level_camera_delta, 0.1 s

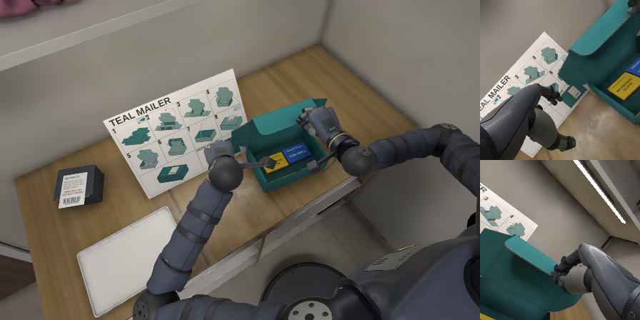R 180 644 503, -26 77 58, -30 -64 71, 0, tips 15 44 123, 24 50 125, 7 50 125, -10 41 62, -22 39 56. L -43 692 384, -2 100 9, 20 9 -98, 73, tips 15 -2 125, 24 -90 125, 6 -90 125, -10 -40 66, -21 -39 59. Base. Camera 870, -1 86 50, 100 1 0

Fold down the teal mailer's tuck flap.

R503487493495500497500t501512495i497492497m499494497r500500500l501501499 L500500500500500500499t500500500i500500500m500500500r500500500l500500499 B500500500
